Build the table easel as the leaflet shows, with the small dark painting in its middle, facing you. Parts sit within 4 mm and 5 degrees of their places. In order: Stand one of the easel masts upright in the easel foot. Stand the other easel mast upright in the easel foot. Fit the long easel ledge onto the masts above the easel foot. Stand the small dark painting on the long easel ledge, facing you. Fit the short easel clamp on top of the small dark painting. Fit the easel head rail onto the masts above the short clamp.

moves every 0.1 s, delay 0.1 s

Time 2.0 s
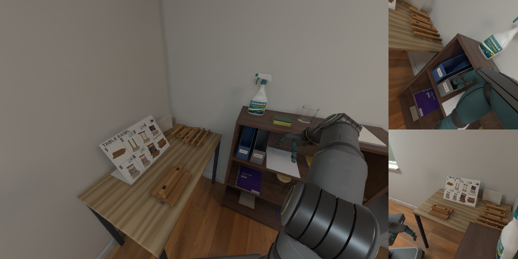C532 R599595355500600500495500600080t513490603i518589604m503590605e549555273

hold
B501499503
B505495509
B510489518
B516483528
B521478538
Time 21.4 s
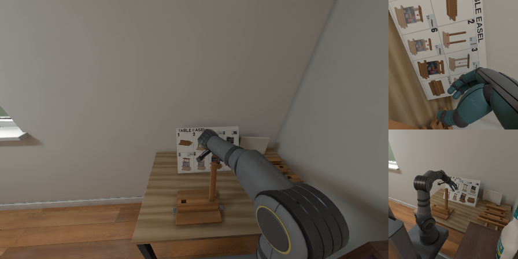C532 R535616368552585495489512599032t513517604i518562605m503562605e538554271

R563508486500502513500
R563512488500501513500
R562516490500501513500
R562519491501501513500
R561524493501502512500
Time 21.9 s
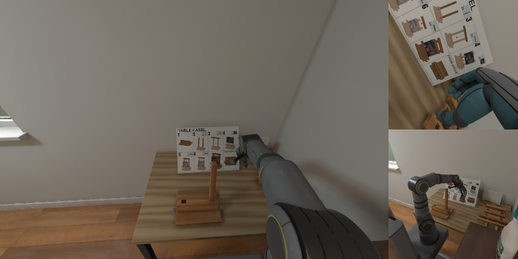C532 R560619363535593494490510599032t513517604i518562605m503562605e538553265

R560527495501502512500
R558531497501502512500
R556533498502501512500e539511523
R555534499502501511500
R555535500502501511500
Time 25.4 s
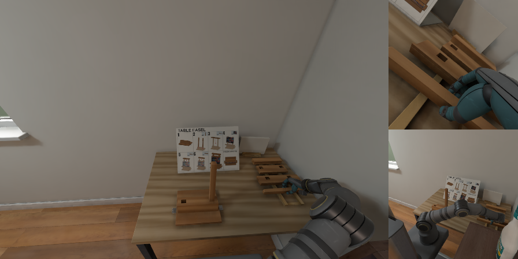C532 R631671360483598499494500600017t513525604i518555605m503555605e590590289

Rt500499500i500495500m500498500
Rt500503499i499499500m500500499
Rt500508497i499497498m500499499
Rt501513496i499496498m500498499
Rt501510497i500495498
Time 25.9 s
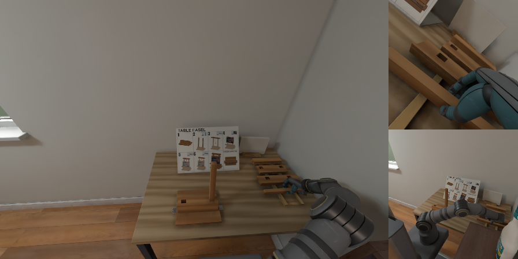C532 R631671360483598499494500600014t513526604i517553605m503554605e590590289

Ri500494498m500497499
R499498501
R499490501
R497480501
R490470504500500497500
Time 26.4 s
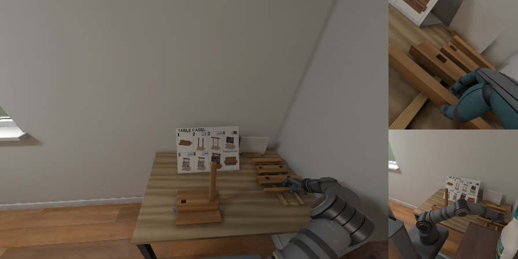C532 R631669360483599499494500600014t513527604i518553605m503554605e590590289

R478465509499500494500
R462468516497499490500
R449474521496498488500
R441479523495497486500
R439481524495498485500
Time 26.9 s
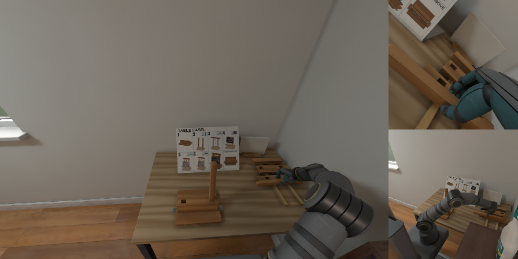C532 R617656366495600496493504600014t513527604i518553605m503554605e579576289

R439482524495498485500
R439482525496498485500
R440482525496497485500
R439481525496497485500
R439481525496498485500
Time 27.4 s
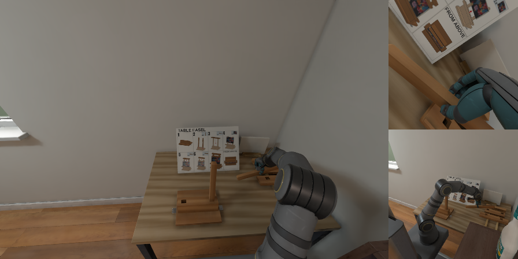C532 R591648376519598489491512599014t513527604i518553605m503554605e558565292

R438482524496498485500
R437482520496498484500
R436482516496497483500
R435481510497496482500
R435481504497496481500
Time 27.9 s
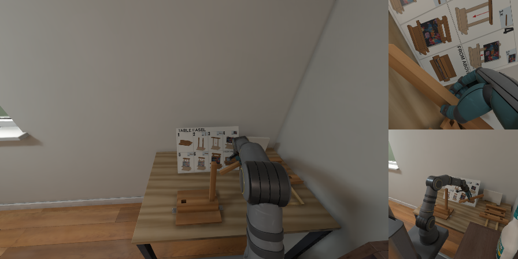C532 R564640385543589485492520598014t513527604i518553605m503554605e538563295

R435481496498496481500
R436482490498496481500
R437483484499495480500
R439484479500495480500
R440485474501495480500
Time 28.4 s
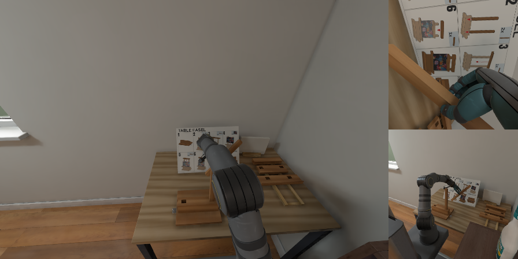C532 R536632381568572487492525596014t513527604i518553605m503554605e523563291

R442486470501495481500
R443487467502495481500
R445489464503495481500
R448491461505496481500
R450493459506496481500
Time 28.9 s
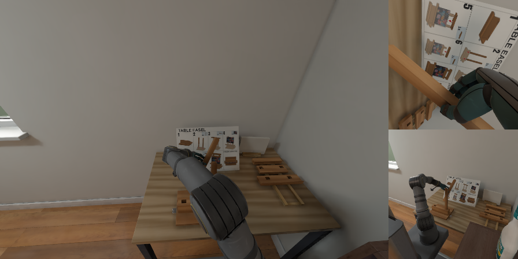C532 R511625367587549495492524597014t513527604i518553605m503554605e512563283

R452494456507496482500
R453496455508496482500
R459497458507497484500
R465500464506498486500
R478506476504499491500t500508498m500496499
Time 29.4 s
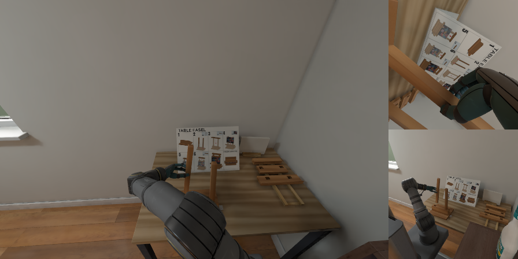C532 R490622348597524505491515598014t513527604i518553605m503554605e502567276

R489511486
R497510495
R501505499500500500500
hold
hold
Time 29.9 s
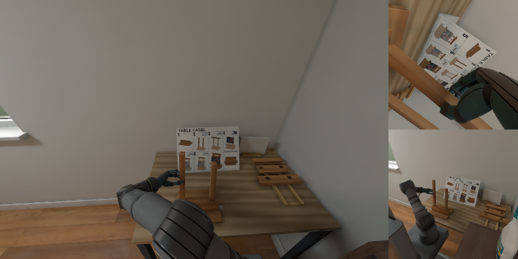C532 R486625343598517507491513599014t513526604i518553605m503553605e497570274

hold
hold
hold
hold
R502499501
hold
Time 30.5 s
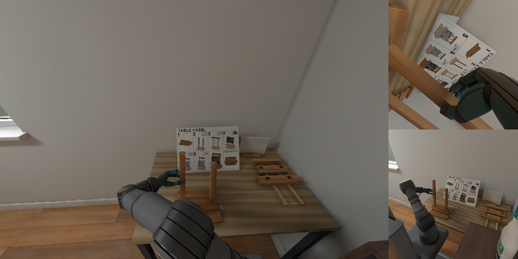C532 R486625343598518507491513599014t513526604i518553605m503553605e497570274

hold
R501500500
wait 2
R501501500500500499500
R501503499499500497500
R500505498
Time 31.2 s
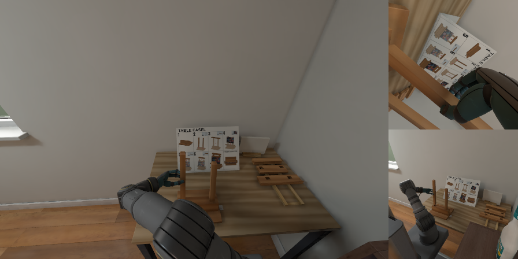C532 R486625343598517507491513599014t513526604i518553605m503553605e497570274

R500506498499500497500
R501506499
R501506499
R501506499
R501507499
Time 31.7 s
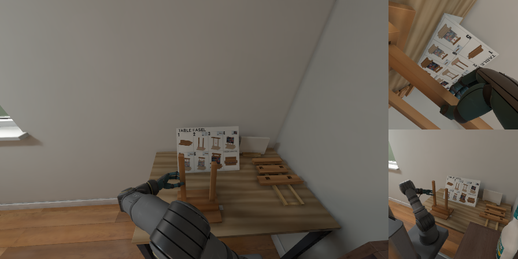C532 R486628342599514506492514599014t513526604i518553605m503553605e495572274

R501507500t499508498
R501506500
R501505500
hold
hold
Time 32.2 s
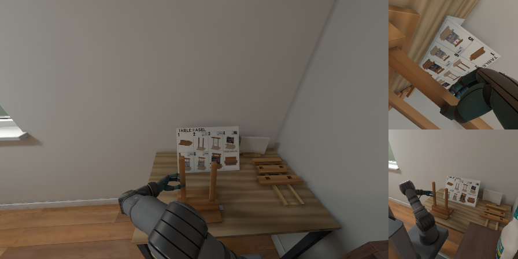C532 R486631342599514506492514599014t513526604i518553605m503553605e494573274

hold
R501509499
R501518498
R500522497
R501519498
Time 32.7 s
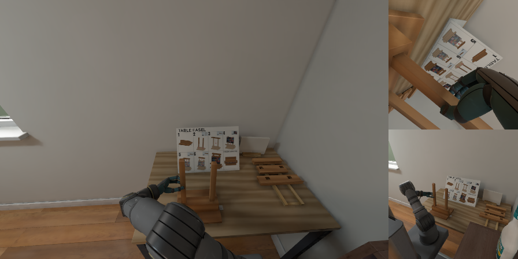C532 R486635341599513506492514599014t513526604i518553605m503553605e493574275

R501514498
R501510499t499507498i500496499m501497499
Rt500502500i500499500m500499500
Rt500499500i500501500m500501500
Rt500499500i500501500m500501500
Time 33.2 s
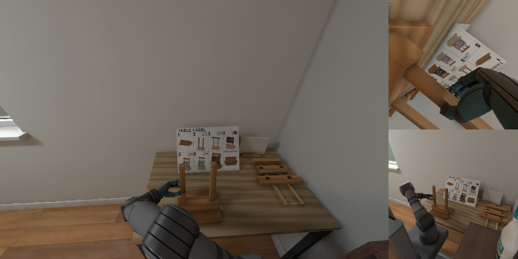C532 R486640340599514506492514599015t513525605i518553605m503553605e490577275

Rt500498500i500502500m500502500
Rt500498500i500503500m500503500
Rt500494500i500506500m500506500
Rt500494500
Rm500504500
Ri500502500
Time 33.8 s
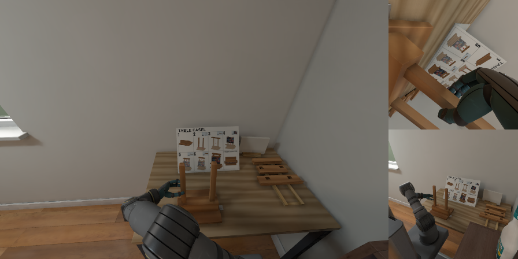C532 R486640340599514506492514599028t512519605i518560605m503560605e490577275

R497499500
R488498499
R475497501500500501500
R461495504500500502500
R463491515499500506500
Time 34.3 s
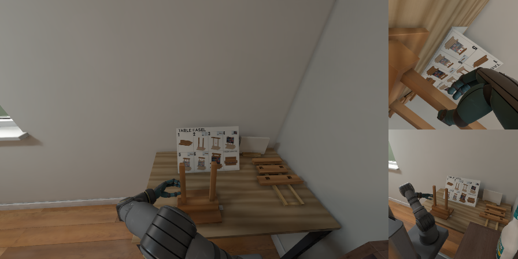C532 R480640340599514506492514599030t512518604i518561605m503561605e489579276

R482487532498501512500
R507483547498501517500t500495500i500505500m500505500
R526483554498502519500t500489500i500510500m500510500
R536484555498502520500t500485500i500515500m500515500
R540485554498502519500t500483500i500517500m500517500
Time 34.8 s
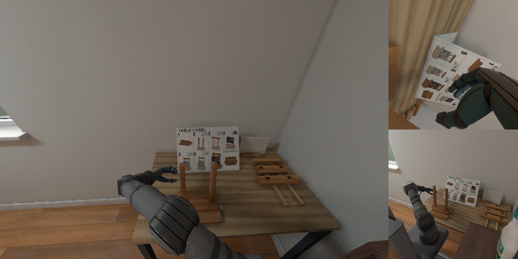C532 R478635357594534503491515598043t512512605i518568605m503568605e491580282

R543486552499501519500
R546488548499501519500
R551491544499502520500
R555494538499502519500
R559497532499502519500
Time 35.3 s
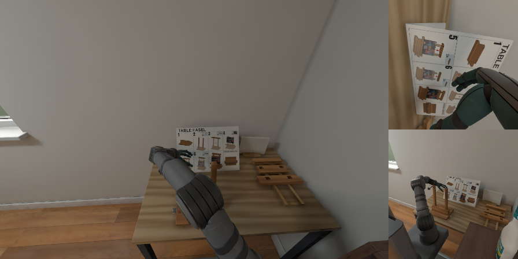C532 R497630378579561499490515598072t512497605i518582605m503582605e504572290

R562500525500502518500
R565503519500502517500
R566506513500502516500
R567508508500502515500
R567510504500502515500
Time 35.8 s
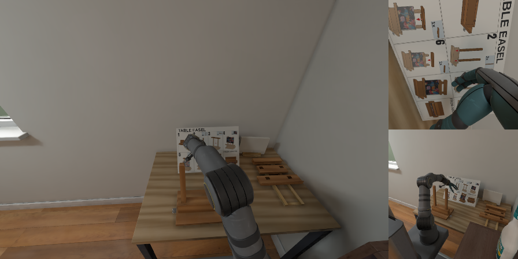C532 R524632388561579496489513599073t512497605i518582605m503582605e519565293

R567512501500502514500
R567513499501502513500
R566513498501502513500
R566514497501502512500
R566515496501502512500
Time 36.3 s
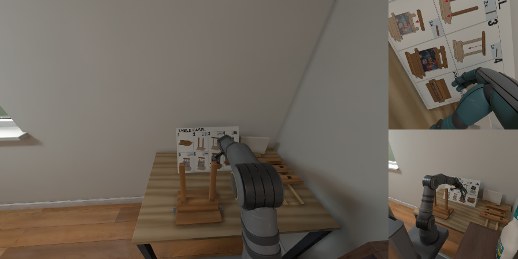C532 R553638389543590495490510599073t512497605i518582605m503582605e533562293

R566517495501502511500
R565518493502501511500
R565518492502501511500
R565518490502501510500
R565519490502502510500
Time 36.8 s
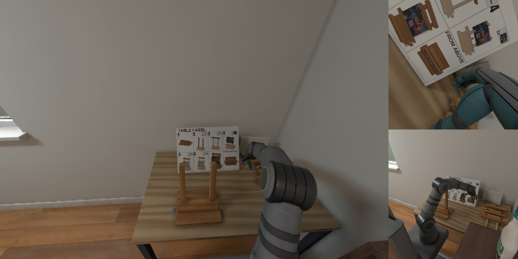C532 R581646386526596496491506599073t512497605i518582605m503582605e551564295

R564520489502502510500
R564520489502501510500
R564520489502501509500
R564520488502501509500
R560519489502502508500
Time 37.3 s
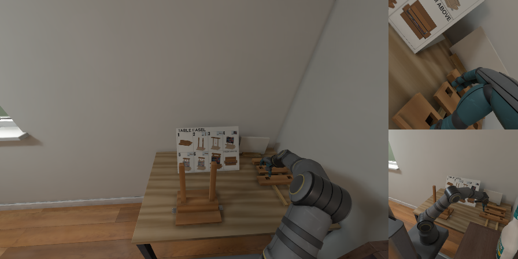C532 R609655382511599498492503600073t512497605i518582605m503582605e573574294

R555517490502501508500
R545515492502501506500
R533511494501501505500
R520507496
hold
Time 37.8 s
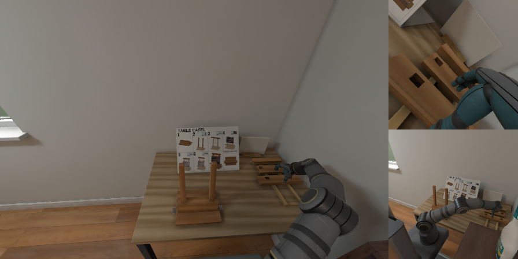C532 R630662378500600500494500600073t512497605i518582605m503582605e587590294

hold
R500500501
hold
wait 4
R498500500
hold
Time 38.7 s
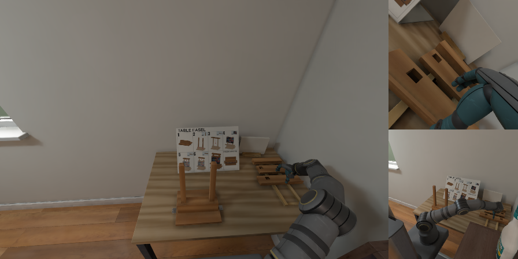C532 R631663378500600500494500600073t512497605i518582605m503582605e588593294

hold
hold
R500505500
R500511500501500500500
R500519500
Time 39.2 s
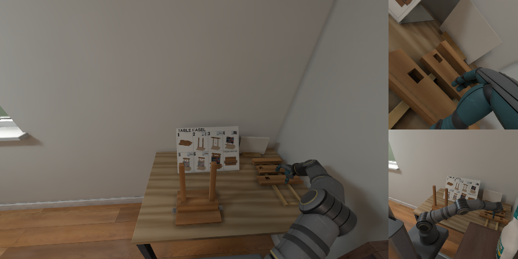C532 R631664378500600500494500600073t512497605i518582605m503582605e588592294

R500521500t500502500i500497500m500497500
R500519500t500505500i500495500m500495500
R500514500i500495500
R500508500t500504500i500495500m500495500
Rt500504500i500495500m500495500
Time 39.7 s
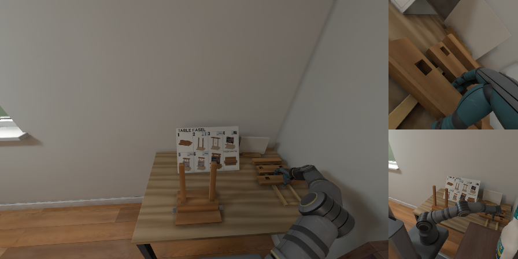C532 R631671378500600501494499600063t512501605i518577605m503578605e589596295

Rt500504500i500495500m500495500
Rt500504500i500495500m500495500
Rt500504500i500495500m500495500
Rt500503500i500498500m500499500
Rt501511500i500493500m500497500
Rt501519498i500489499m500495499
Rt501522498i499487499m500494499
Rt501522498i499485499m500492499
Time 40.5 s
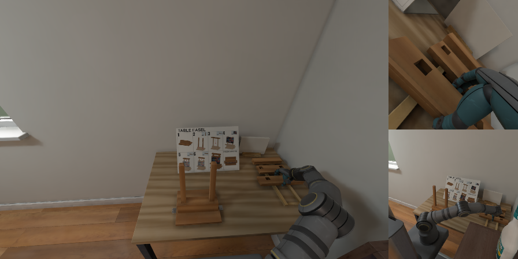C532 R631672378500600501494499600053t513506605i518571605m503572605e589597295

hold
R500498500
R500490500t501522497
R497479498
R487467493
R476459487
R467453482499500500500
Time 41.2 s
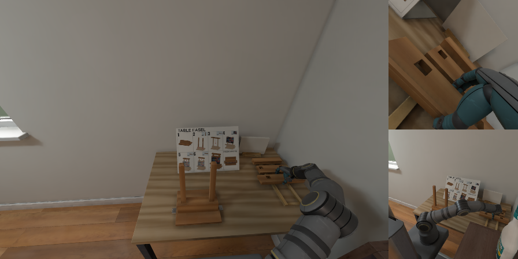C532 R630666377500600501494499600052t512506605i517571605m503572605e588592293

R463450480
R461449479498500501500
R460449479
R460449479498500501500
R460449479
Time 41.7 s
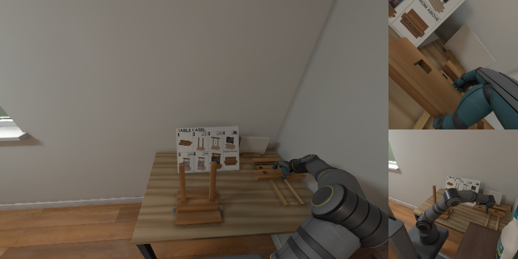C532 R614645368500600500495500600052t512506605i517571605m503572605e576570283

R460449479498500500500
R459449480498499500500
R458450480
R457451481498499501500
R454453483498500501500
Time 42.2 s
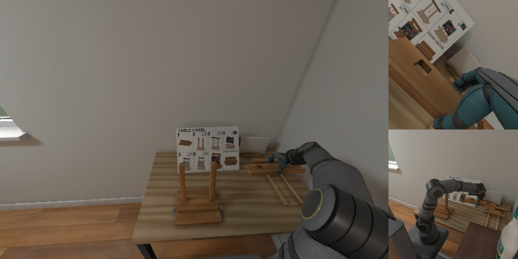C532 R597623358501600498494502600052t512506605i517571605m503572605e556556272

R452454485498500500500
R449456487498500500500
R447459488498499500500
R445461490497499501500
R443464491
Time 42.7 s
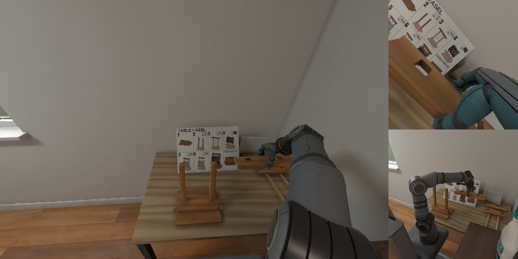C532 R575603351501600495494505600052t512506605i517571605m503572605e535553263

R441467493498500501500
R438472494498500500500e469507486
R437478496497500500500e472507488
R436485497e475508489
R435492498497499501500e479508489
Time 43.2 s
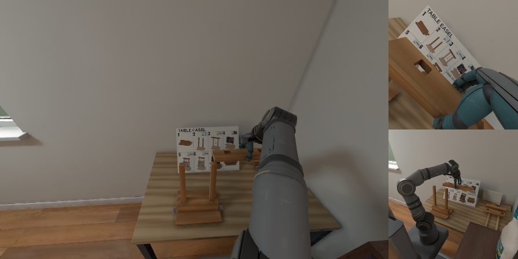C532 R549589347501600492494508599052t512506605i517571605m503572605e521555256

R434498499e481508490
R434505501497499501500e483507492
R436510502
R442513502498500501500
R451513502498500501500
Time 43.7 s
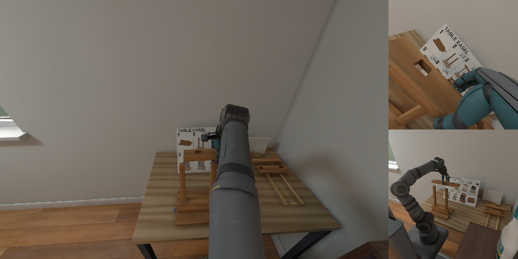C532 R519590347501599488493512599052t512506605i517571605m503572605e512559252

R467514501
R482513500
R493509500
hold
hold
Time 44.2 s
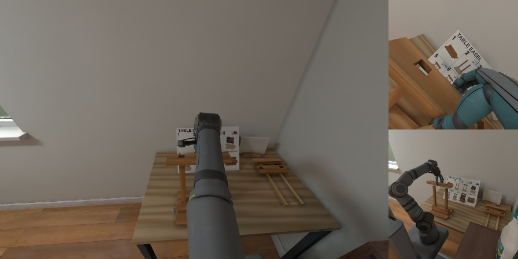C532 R505596347500599486493514599052t512506605i517571605m503572605e510560250

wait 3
R502500501
R503500501
hold
Rt500522497i500485498
hold
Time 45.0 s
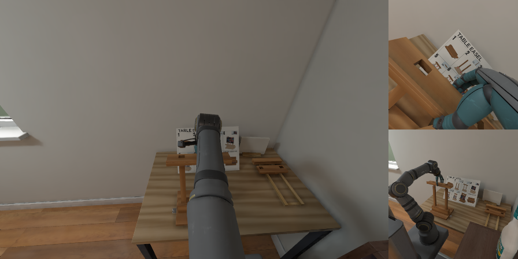C532 R505596347500599486493514599052t512506605i517571605m503572605e510560251

hold
R501500500
R500502500
R500505500
R500506500
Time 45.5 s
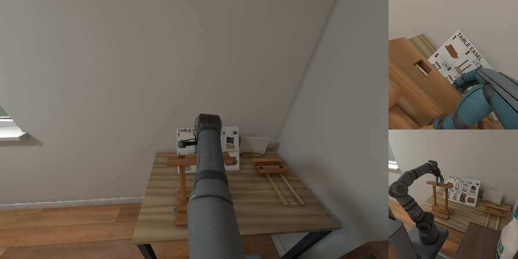C532 R505596347500599486493514599052t511506604i518571605m503572605e510560250

R500506499
R500506499e496503498
R500506499
R501506500
R501505500
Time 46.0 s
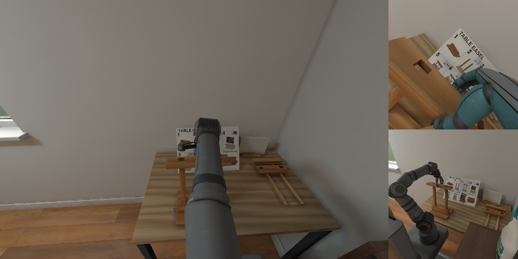C532 R504599346500599486493514599052t511506604i518571605m503572605e508561249

R501505500
R501505499t502522498m501492499
R501506499
R501505499
R501505500
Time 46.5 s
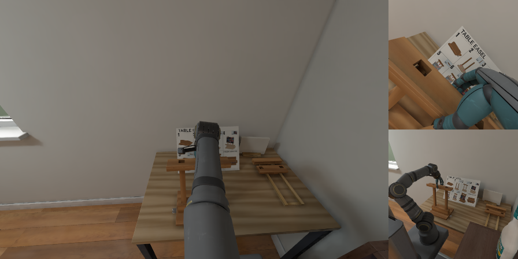C532 R504602346500599486493514599052t511506605i518571605m504572605e508561249

R501505500
R501506500
R501506500t503523497
R501506500
R501505500
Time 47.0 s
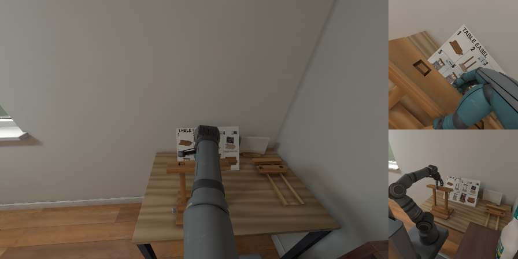C532 R504605345500599486493513599052t512506605i518571605m504571605e508561248

hold
hold
hold
hold
hold
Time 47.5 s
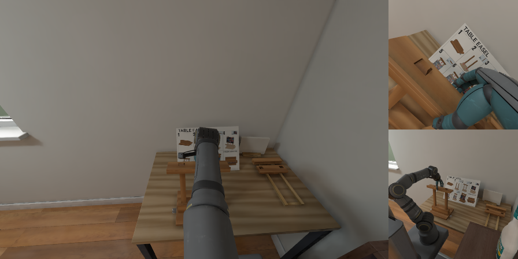C532 R505606345500599486493514599052t513506605i518571605m504571605e508561248

Re510495499
Re519491499
R501499500e525488500
R501503500e524490500
R501512498e518493499
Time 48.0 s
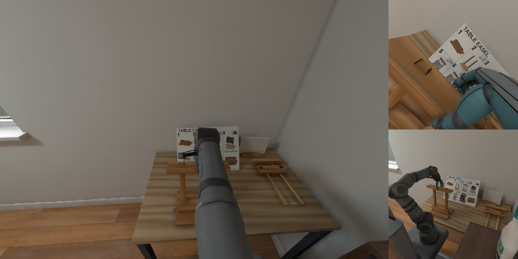C532 R504606345500599486493514599052t513506605i518571605m504571605e513559248

R501524497
R501535495
R501542494
R501545493
R501546493500500499500
